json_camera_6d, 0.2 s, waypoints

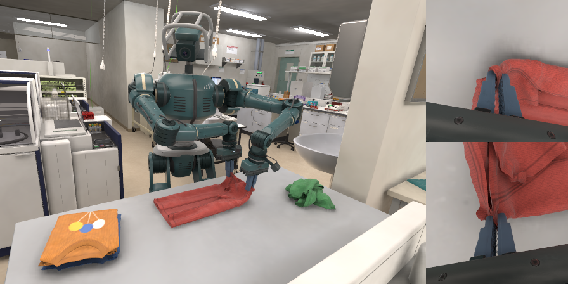R 75 144 1074, 2 98 18, -83 11 -55, 4. L 148 182 954, -14 92 37, -83 9 -55, 7. Base. Camera 1292, 6 -96 -27
{"right": {"position": [0.075, 0.144, 1.074], "rotation": [0.564, 0.138, -0.814, -0.826, 0.113, -0.552], "gripper": 0.004}, "left": {"position": [0.148, 0.182, 0.954], "rotation": [0.538, 0.390, -0.747, -0.830, 0.093, -0.549], "gripper": 0.007}, "base": [0.000, 0.000, 0.000]}

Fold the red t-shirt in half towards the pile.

{"right": {"position": [0.057, 0.119, 1.046], "rotation": [0.559, 0.136, -0.818, -0.827, 0.155, -0.540], "gripper": 0.000}, "left": {"position": [0.130, 0.155, 0.936], "rotation": [0.541, 0.389, -0.746, -0.832, 0.117, -0.542], "gripper": 0.007}, "base": [0.000, 0.000, 0.000]}
